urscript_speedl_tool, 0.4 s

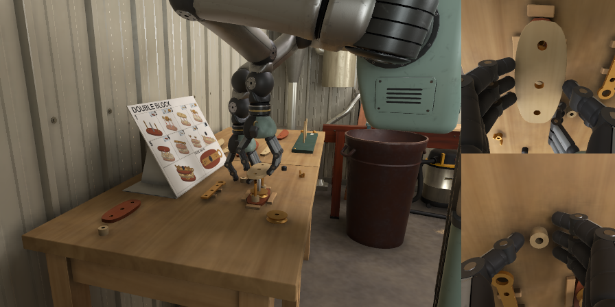R 40 342 1046, 4 100 -2, 95 -4 -30, 32, tips 0 -25 145, 23 24 147, 0 24 147, -23 24 147. L 81 264 901, 1 100 0, -94 1 33, 55, tips 0 38 145, 23 -34 147, 0 -35 147, -23 -33 147. Base. Camera 361, 0 24 97, 100 0 0

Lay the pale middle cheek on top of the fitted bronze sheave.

speedl(in_tool([0.000, 0.001, 0.000, 0.00, 0.00, 0.00]), a=5) # right
rq_move(191) # right
set_thumb([0.000, 0.000, 0.000]) # right
set_index([0.000, 0.000, 0.000]) # right
set_middle([0.000, 0.000, 0.000]) # right
set_ring([0.000, 0.000, 0.000]) # right
speedl(in_tool([0.000, 0.001, 0.029, -0.02, -0.01, 0.00]), a=5) # left
rq_move(160) # left
set_thumb([0.000, 0.000, 0.000]) # left
set_index([0.000, 0.002, 0.001]) # left
set_middle([0.000, 0.000, 0.000]) # left
set_ring([0.000, 0.000, 0.000]) # left
set_base([0.000, 0.000, 0.000])
